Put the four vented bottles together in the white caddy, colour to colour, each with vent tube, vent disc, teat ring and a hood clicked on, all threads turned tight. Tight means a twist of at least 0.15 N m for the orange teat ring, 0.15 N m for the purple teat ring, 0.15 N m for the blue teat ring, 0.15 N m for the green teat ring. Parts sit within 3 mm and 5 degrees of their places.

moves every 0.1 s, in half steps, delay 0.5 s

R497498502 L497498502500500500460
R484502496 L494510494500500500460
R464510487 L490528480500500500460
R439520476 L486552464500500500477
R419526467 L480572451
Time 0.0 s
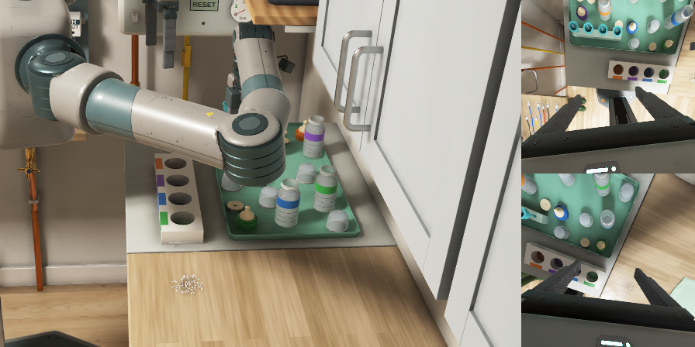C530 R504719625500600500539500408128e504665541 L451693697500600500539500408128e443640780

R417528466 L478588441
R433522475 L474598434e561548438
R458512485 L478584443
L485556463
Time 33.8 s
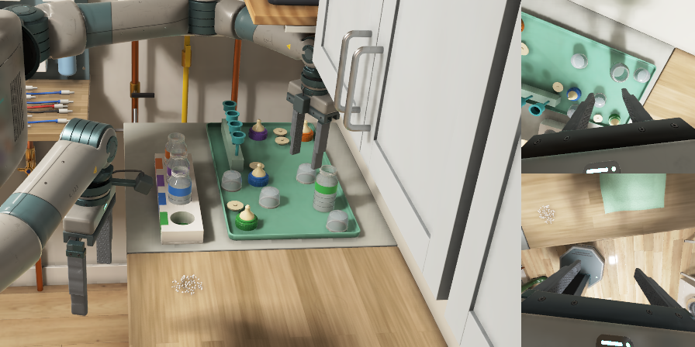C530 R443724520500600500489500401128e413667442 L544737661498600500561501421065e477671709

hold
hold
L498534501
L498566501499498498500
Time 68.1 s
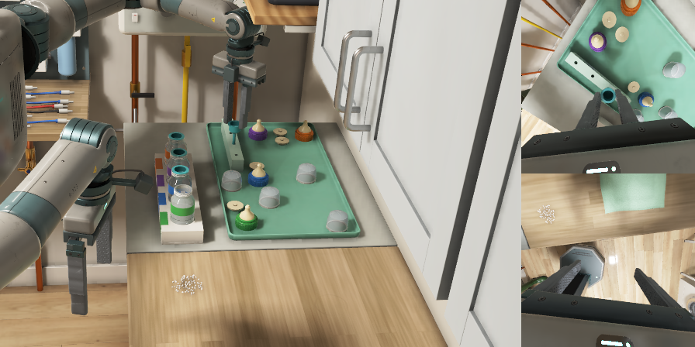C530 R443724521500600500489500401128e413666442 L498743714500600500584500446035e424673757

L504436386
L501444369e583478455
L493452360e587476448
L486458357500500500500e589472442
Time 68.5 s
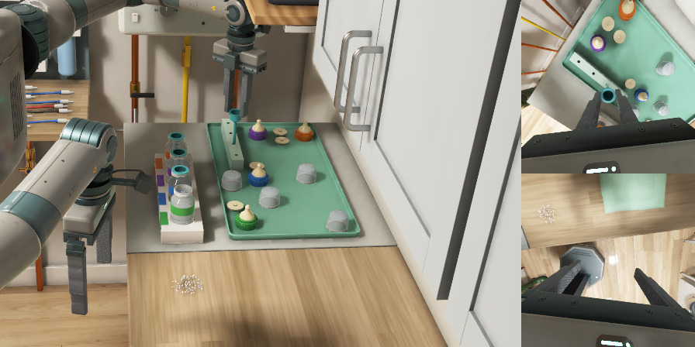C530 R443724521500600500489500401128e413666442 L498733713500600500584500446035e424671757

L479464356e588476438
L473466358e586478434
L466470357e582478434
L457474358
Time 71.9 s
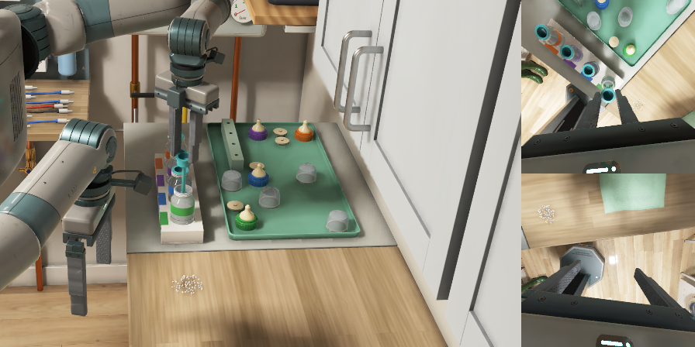C530 R443724520500600500489500401128e413666442 L472722627500600500584500446035e475661711

hold
hold
hold
hold
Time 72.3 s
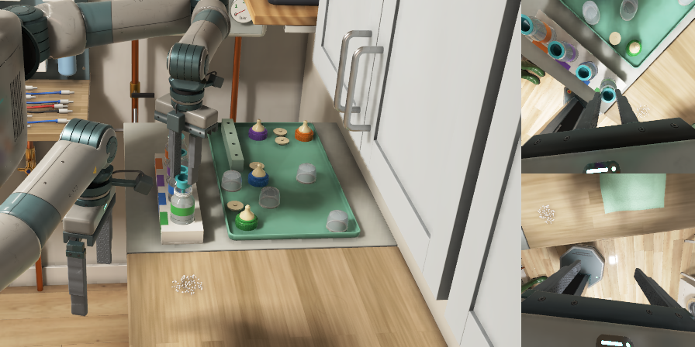C530 R443724520500600500489500401128e413666442 L472736627500600500584500446035e475670712

L499498503500500500514
hold
hold
hold
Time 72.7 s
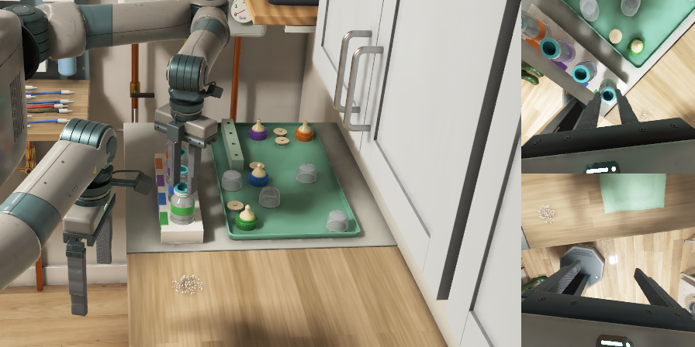C530 R443724520500600500489500401128e413666442 L472740627500600500584500446035e475672712

L500490504500504500500
L509474511500512500500
L527470526500524500500
L551480546500538500500
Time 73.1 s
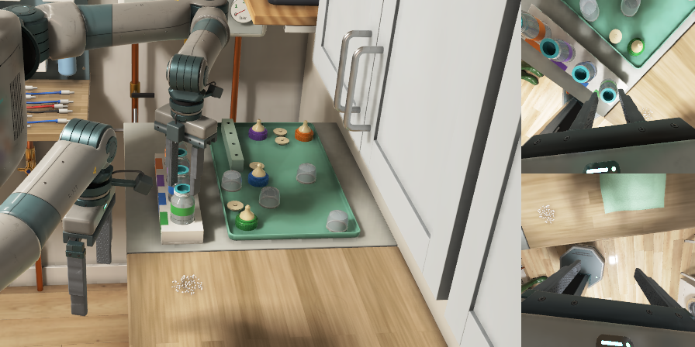C530 R443724520500600500489500401128e413666442 L472740627500600500584500446049e475672712

L573504568500550500500
L590530584500560500500e456516563
L598550590500564500500
L598560590501566497500
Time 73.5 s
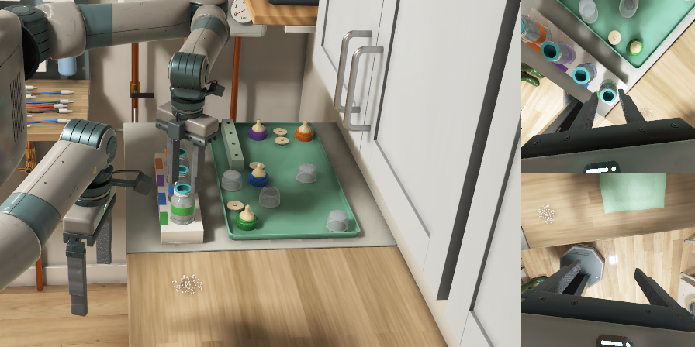C530 R443724520500600500489500401128e413666442 L474737628500600500582500442049e474671713

L590564584501564497500
L575562571501556497500
L555550553501544497500
L533532532
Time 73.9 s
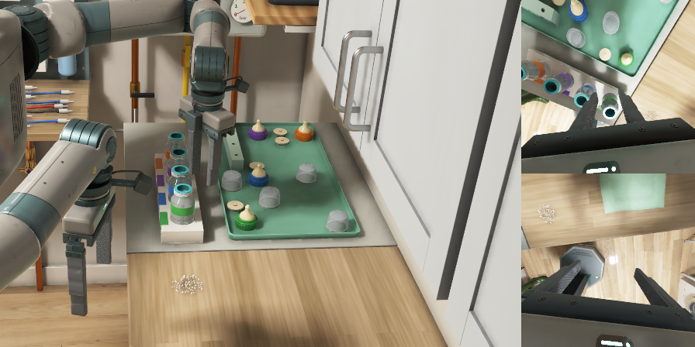C530 R443724520500600500489500401128e413666442 L484738637499600500566500425049e470671720

hold
hold
hold
L498500501500500500500
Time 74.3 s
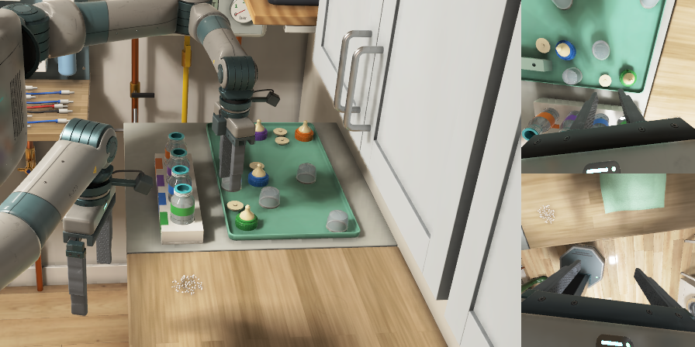C530 R443724520500600500489500401128e413666442 L499749650499600500536500407049e464677728

hold
hold
hold
L497528499
L496556498
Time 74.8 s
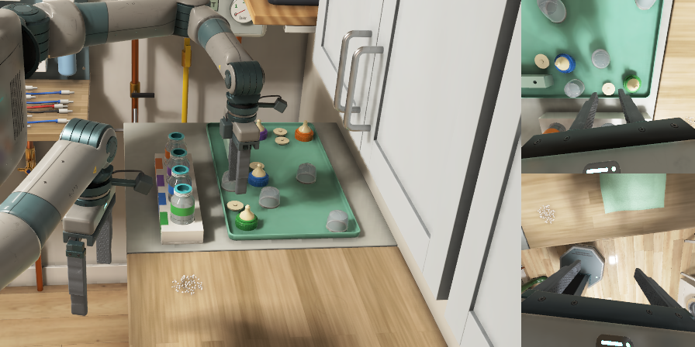C530 R443724520500600500489500401128e413666442 L501751652500600500530500405049e463677728

L496578498
L499576498
L497556499
hold
hold
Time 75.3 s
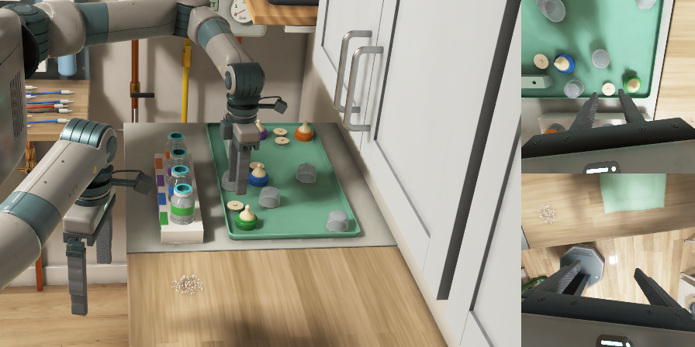C530 R443724520500600500489500401128e413666442 L501754652500600500531500405049e463679728

hold
hold
hold
L498498501500500500485
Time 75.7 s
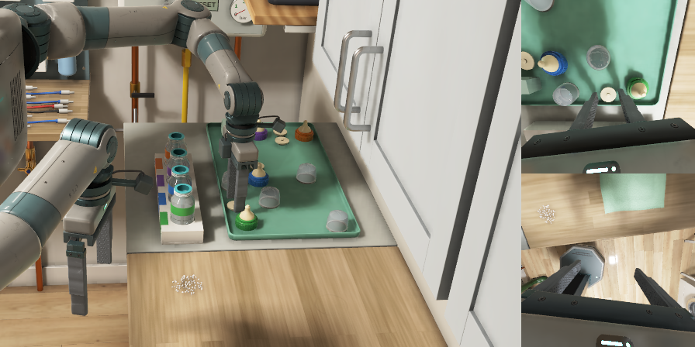C530 R443724520500600500489500401128e413666442 L501764652500600500530500405049e463683727

hold
hold
hold
L497486499500500500496
L497464499e504476500
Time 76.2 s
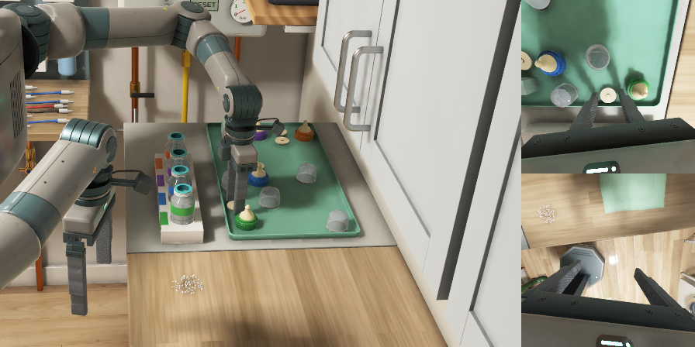C530 R443724520500600500489500401128e413666442 L501765652500600500530500405046e463684727

L492438498
L482414497
L464400494
L444392492
L423394488
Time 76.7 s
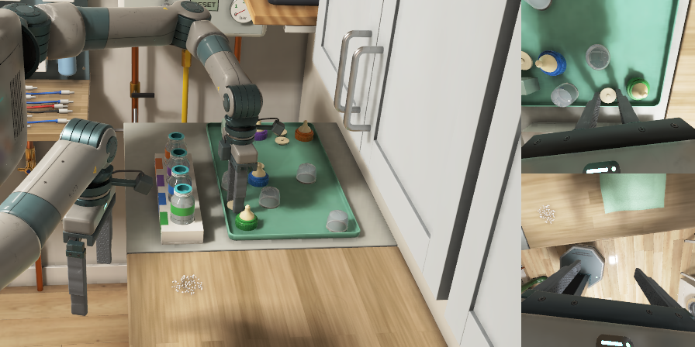C530 R443724520500600500489500401128e413666442 L501764652500600500530500405037e463684727

L406404487
L395420484
L389440483
L392464483e498478504
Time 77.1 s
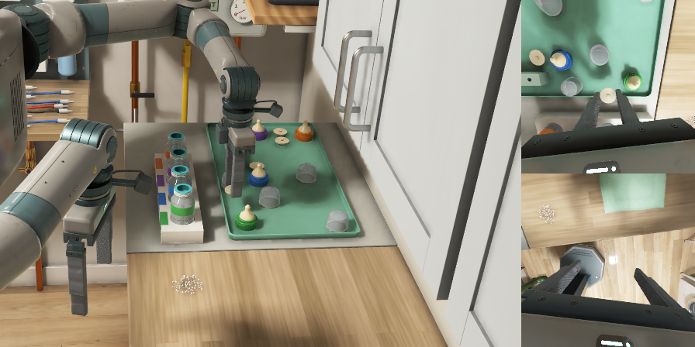C530 R443724520500600500489500401128e413666442 L497750651501600500531500405037e463676729

L403488486
L424504490
hold
L475504497
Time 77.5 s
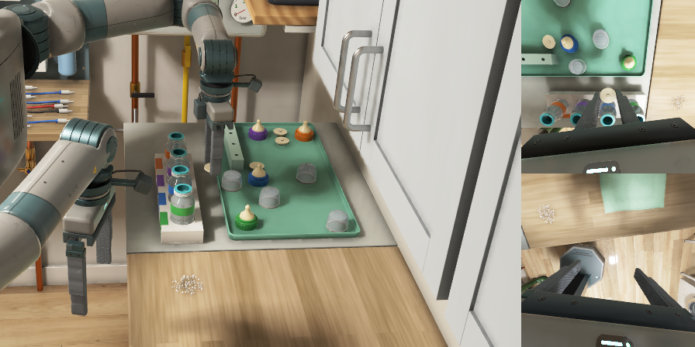C530 R443724520500600500489500401128e413666442 L483737649501600500530500405037e461671731

hold
hold
hold
hold
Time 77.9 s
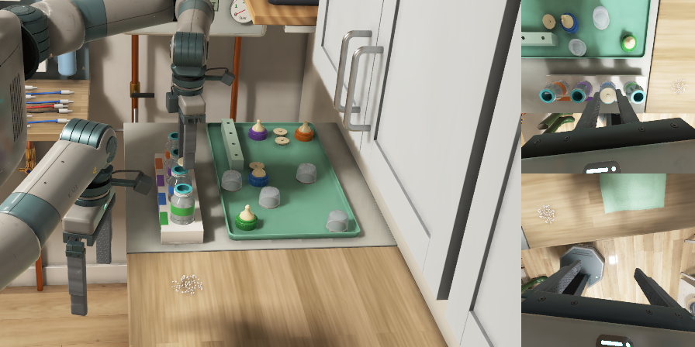C530 R443724520500600500489500401128e413666442 L470735647501600500530500405037e461669731

L497512502
L497524502
L497524502
hold
L498506501
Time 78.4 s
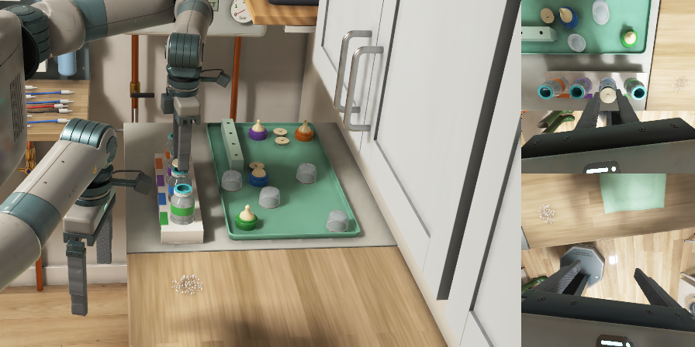C530 R443724520500600500489500401128e413666442 L469736646500600500530500405037e461670731

hold
hold
hold
L498498501500500500512
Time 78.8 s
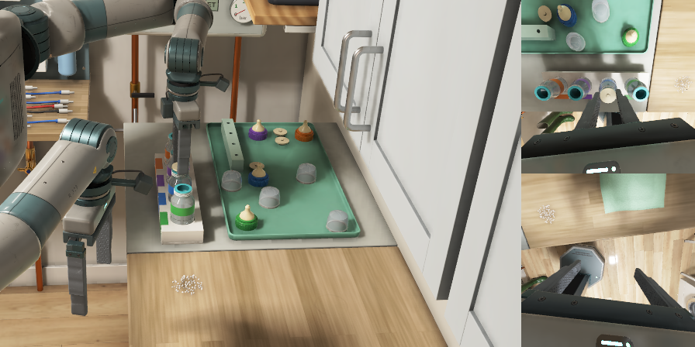C530 R443724520500600500489500401128e413666442 L469739647500600500530500405037e461671731

hold
hold
hold
L500490504
L503472510500498500500
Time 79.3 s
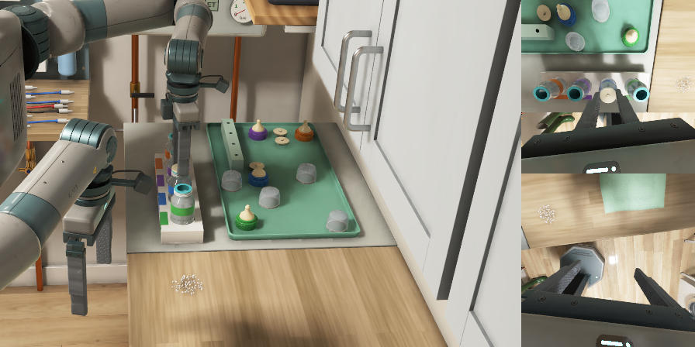C530 R443724520500600500489500401128e413666442 L469739647500600500530500405039e461672731

L517462529500492500500
L536466556500486500500
L553480585500478500500
L568494606500474500500e429496564
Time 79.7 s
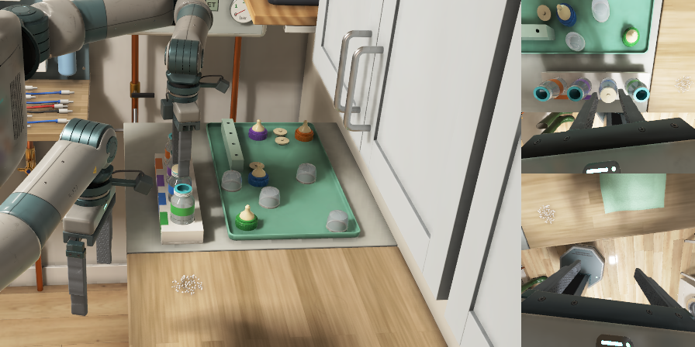C530 R443724520500600500489500401128e413666442 L469739647500600500530500405049e461672731

L577504620500472500500
L581512624501470497500
L581518627501470497500
L581520627502470499500
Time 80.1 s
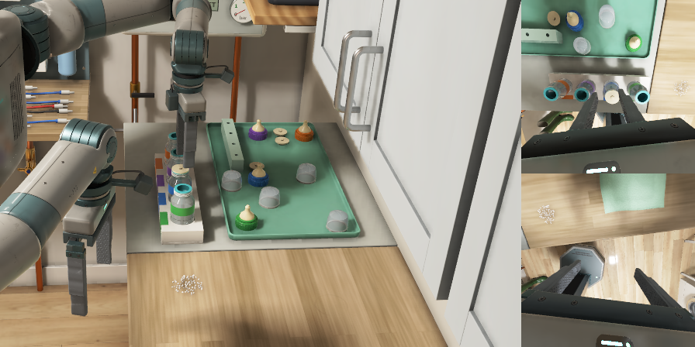C530 R443724520500600500489500401128e413666442 L473734653500600500536500407049e456670736

L581522627502470499500
L582524626502470499500e465506523
L582526626502470499500e476506514
L582526626501470497500e483504510
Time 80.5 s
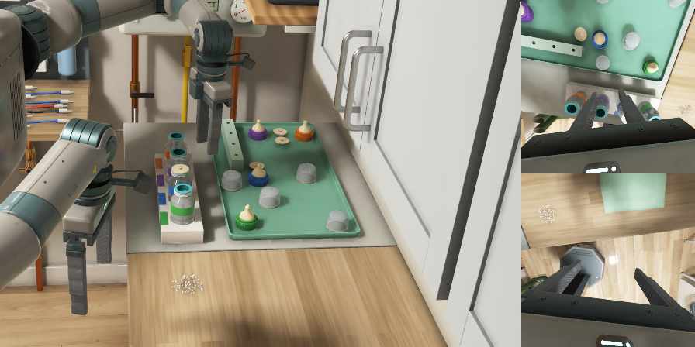C530 R443724521500600500489500401128e413666442 L486736671500600500550500413049e445670746

L581528624501470497500e491506505
L581528624501470497500
L581530624503470498500
L581530624503470498500
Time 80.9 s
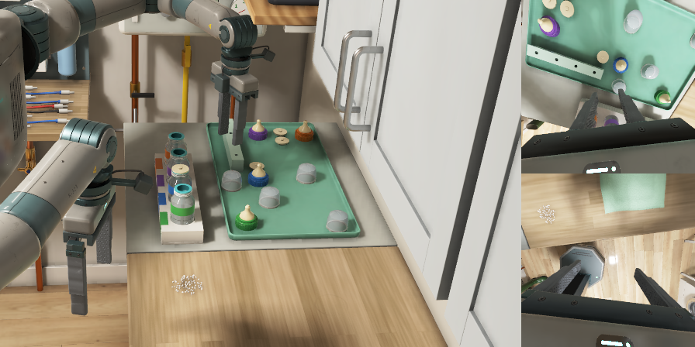C530 R443724521500600500489500401128e413666442 L497739688499600499561500421049e439672749

L582530621503470498500
L579530616502472499500
L571528607502474499500
L563524593501478497500
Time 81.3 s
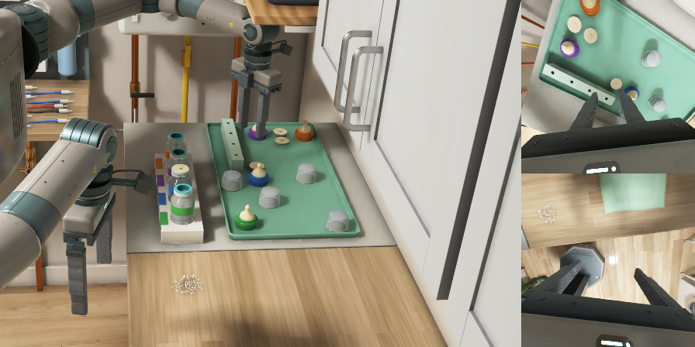C530 R443724521500600500489500401128e413666442 L511744709499600499574500433049e437673751

L547516570502482496500
L529510541
hold
hold
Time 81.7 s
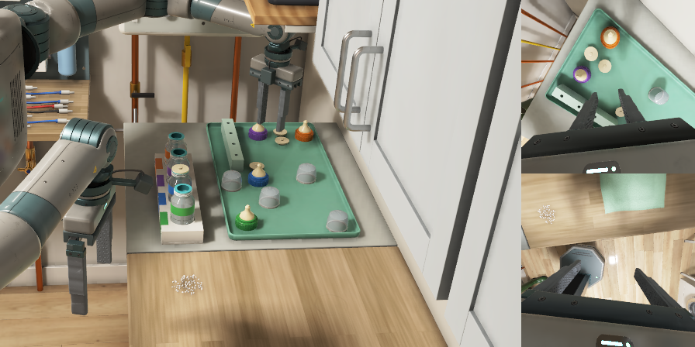C530 R443724521500600500489500401128e413666442 L522748725499600499582501443049e440674749

L502498499502500499500
hold
hold
hold
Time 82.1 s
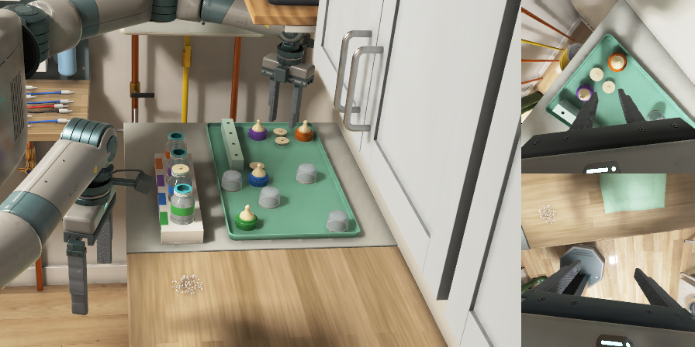C530 R443724521500600500489500401128e413666442 L529751736500600499587500451049e444676746

L497526499
L498554497
L498576497
L499576498
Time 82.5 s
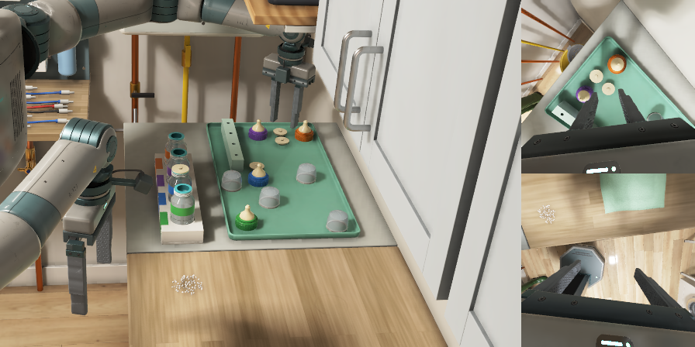C530 R443724521500600500489500401128e413666442 L530751736500600500587500452049e445676746

L497556499
Le506506494
hold
hold
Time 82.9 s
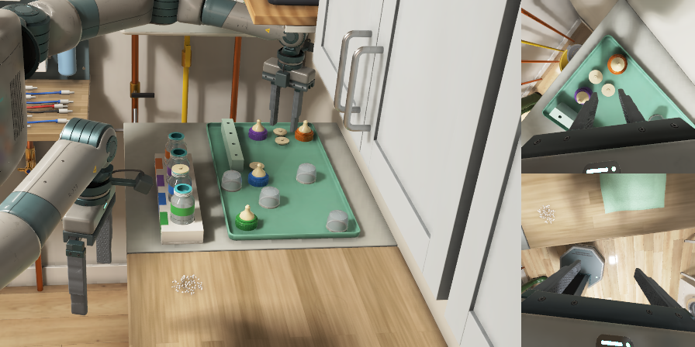C530 R443724521500600500489500401128e413666442 L530756736500600500587500451049e445677745

hold
hold
L499498498500500500484
hold
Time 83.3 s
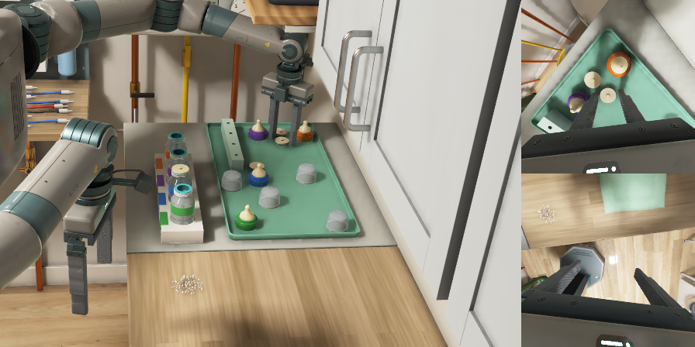C530 R443724521500600500489500401128e413666442 L530765736500600500587500451049e446680744

hold
hold
L496492498
L489474493
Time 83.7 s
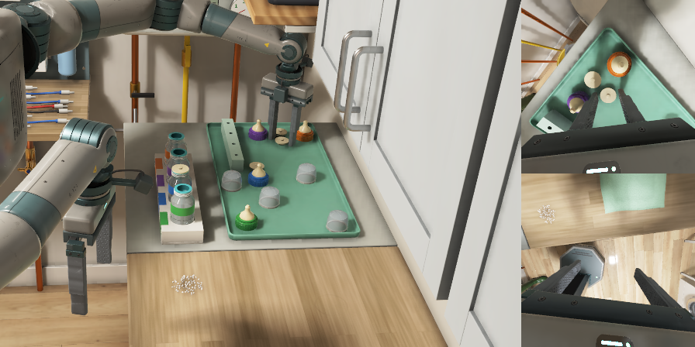C530 R443724521500600500489500401128e413666442 L530765736500600500587500451048e446680744

L476454484
L454436467
L431428451
L410426432
L398428424
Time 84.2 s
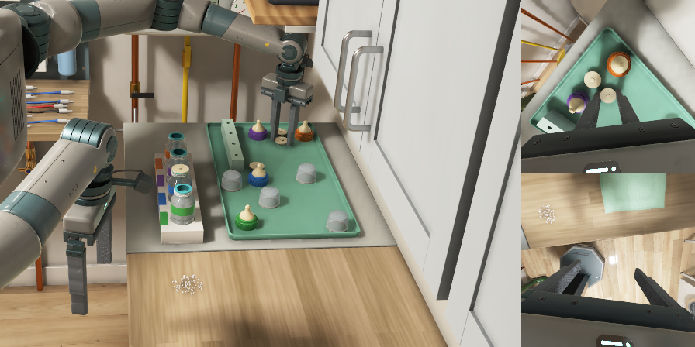C530 R443724521500600500489500401128e413666442 L530765736500600500587500451037e446680744

L390434417
L386440415
L382444412
L382448412
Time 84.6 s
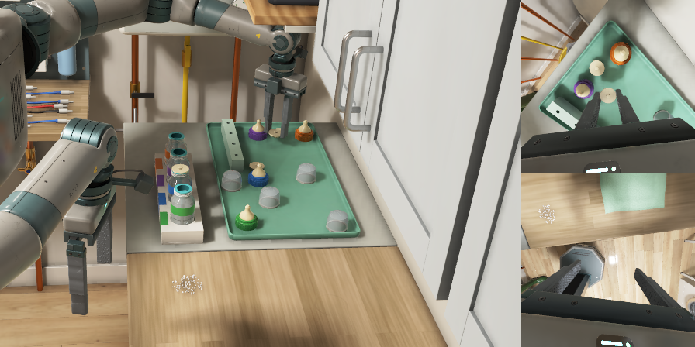C530 R443724521500600500489500401128e413666442 L523756731501600501587500451037e441677748

L379450412
L379454412
L378460410
L378464410
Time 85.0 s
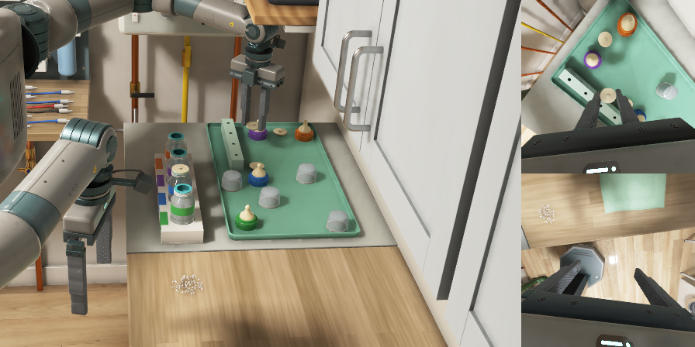C530 R443724521500600500489500401128e413666442 L505745717501600501587499451037e428673755

L381472410
L386480415
L396492425
L414502438
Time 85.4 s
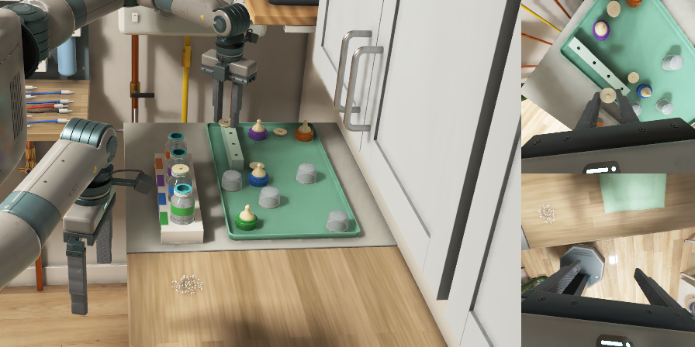C530 R443724521500600500489500401128e413666442 L488738704501600501587499452037e421671758

L441506456
hold
L484502489
Re501502502 Le502492499
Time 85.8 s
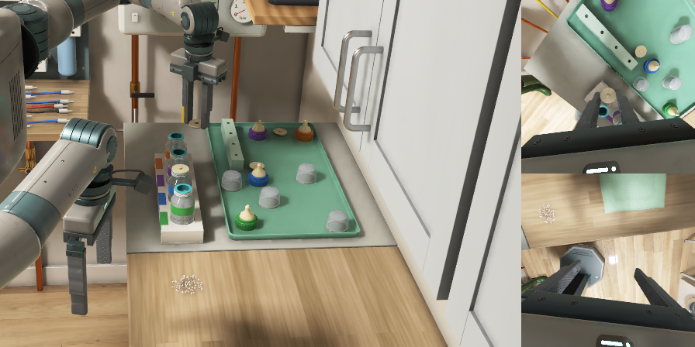C530 R443724521500600500489500401128e413666442 L472735693501600501587499451037e420671759

hold
hold
hold
hold
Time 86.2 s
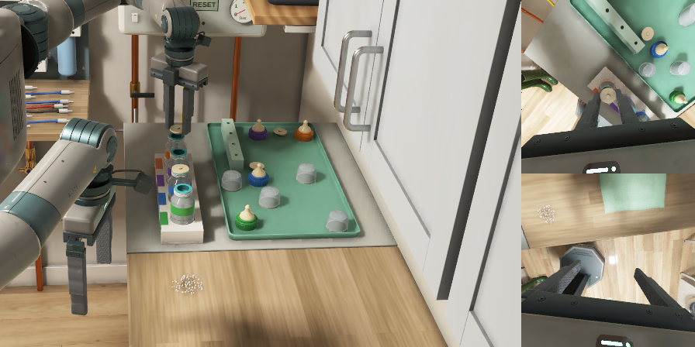C530 R443724520500600500489500401128e413666442 L464736686500600500587500452037e420671759

hold
L498512501
L498522501
L497524502
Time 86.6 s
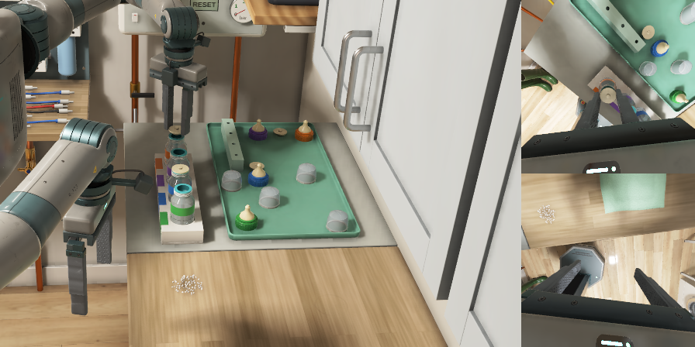C530 R443724521500600500489500401128e413666442 L463736686500600500587500452037e420670759

hold
hold
hold
hold
L499498498500500500512
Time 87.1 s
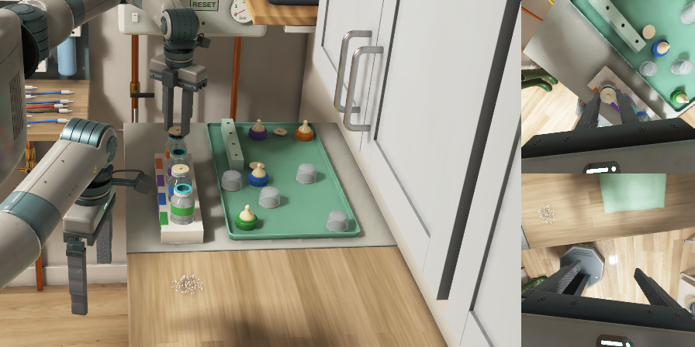C530 R443724521500600500489500401128e413666442 L463737686500600500587500451037e420671759

hold
hold
hold
L498496501
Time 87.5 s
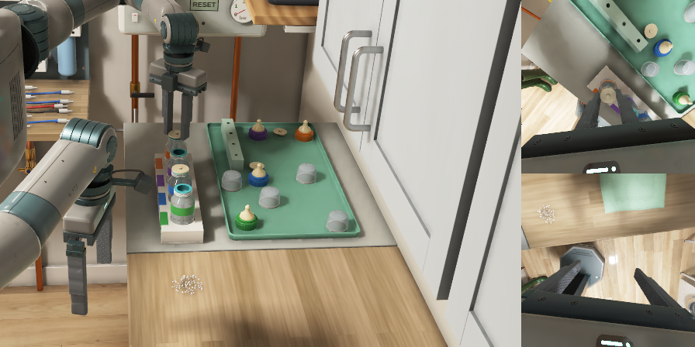C530 R443724521500600500489500401128e413666442 L463739686500600500587500451037e420671759

L504480507500502500500
L515464517500504500500
L540462539500508500500
L563474562500512500500
L586492586500514500500
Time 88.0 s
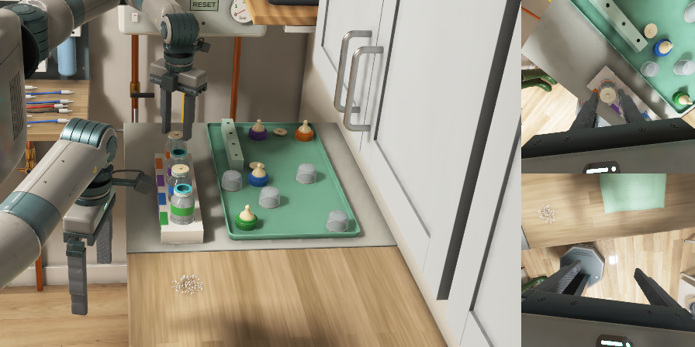C530 R443724521500600500489500401128e413666442 L463739686500600500587500451049e420671759

L602506600500516500500
L609518607500518500500
L613524610501518497500
L613528610501520497500
